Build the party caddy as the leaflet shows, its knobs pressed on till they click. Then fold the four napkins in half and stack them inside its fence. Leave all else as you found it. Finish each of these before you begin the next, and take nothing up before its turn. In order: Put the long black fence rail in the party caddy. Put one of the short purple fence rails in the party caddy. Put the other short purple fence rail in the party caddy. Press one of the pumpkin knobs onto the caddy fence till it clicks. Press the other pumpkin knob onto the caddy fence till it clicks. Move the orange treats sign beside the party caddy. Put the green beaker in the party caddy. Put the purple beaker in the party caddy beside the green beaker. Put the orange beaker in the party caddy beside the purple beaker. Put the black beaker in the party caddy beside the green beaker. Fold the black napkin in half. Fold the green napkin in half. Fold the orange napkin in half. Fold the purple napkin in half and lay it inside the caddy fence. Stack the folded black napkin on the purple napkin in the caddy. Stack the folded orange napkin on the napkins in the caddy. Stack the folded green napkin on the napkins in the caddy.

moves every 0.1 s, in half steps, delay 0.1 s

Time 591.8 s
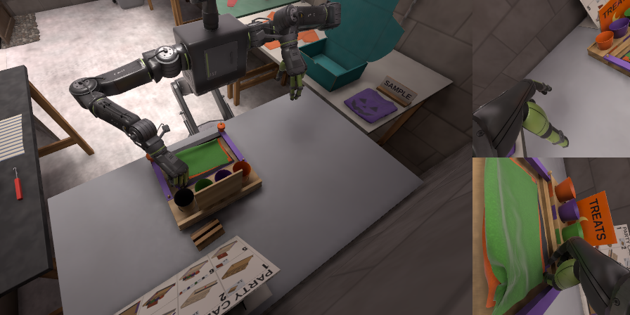C556 R448672341490591459596497472008t515530624i516562625m506543574r490540566l479539560e368627409 L548630423500600500460500592096t515512623i524394624m506394625r490460566l479461560e596598495

R504500498500490500500t501506499i501495499m500500497r500500497l501501497
R504498500500492500500t501506498i501495498m500500497r500500497
R504500500500492500500t501505498i501495498m500500497r500500497l500500498
R504500500500490500500t501504499i500497499m500500497r500500497l500500498
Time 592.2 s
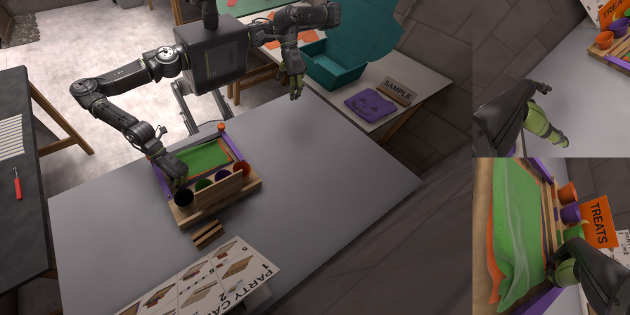C556 R449672341493590458598497479000t515540622i517552623m506544570r490540562l479540556e369627409 L548630423500600500460500592096t515512623i524394624m506394625r490460566l479461560e596598495

R504500500500492500500t501502500i500499500m500500497l500500498
Rt501504499i500497499m500500497r500501497l500501498
Rt500497502i499505503m500500507r500500507l500499506
Rt500498501i499504502r500500507l500499506
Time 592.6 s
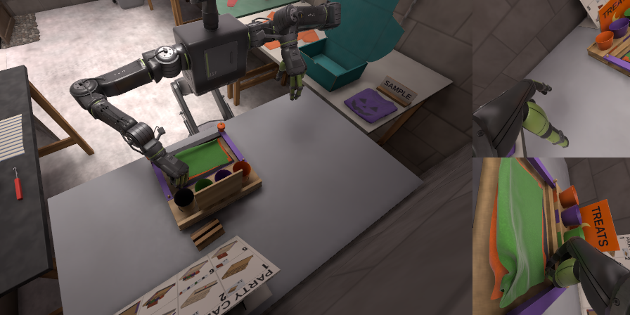C556 R450672341496590458599497484000t515540622i517552623m507544566r490540559l479540553e369628409 L548630423500600500460500592096t515512623i524394624m506394625r490460566l479461560e596598495

Rt501504499i500498499m500500504r499500504l500500503
Rt502511497i502492497m500500497r500500497l501500497
Rm500500497r500500497l501501497
Rm500500497r500500497l501501498
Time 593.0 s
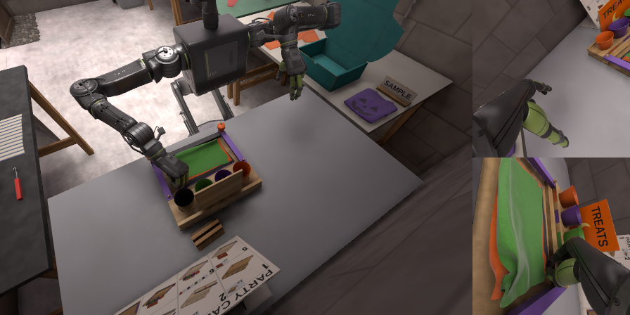C556 R450672341496590457599497484000t515542622i517552623m507544571r490540564l479539557e369628409 L548630423500600500460500592096t515512623i524394624m506394625r490460566l479461560e596598495

Rt501509497m500500497r500500497l500500498
Ri500492497m500500497l500500498
R501500502m500500497r500500497l500500498
R501498502i501493497m500500497r500501497l500501498
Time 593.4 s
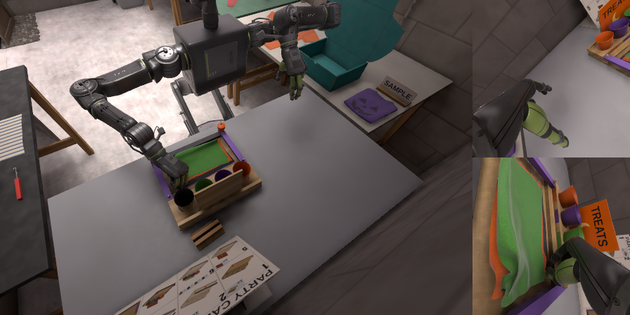C556 R450672340496590457599497484000t515542623i517552623m507544567r490540560l479540554e369628409 L548630423500600500460500592096t515512623i524394624m506394625r490460566l479461560e596598495

R501494502t502508498i501494498m500500497l500501498
R501492502t502507498
R503492501t501505498i500496498m499500500r500500501l501500500
R503492501t501499500i500501500m500500502r500498503l501498502
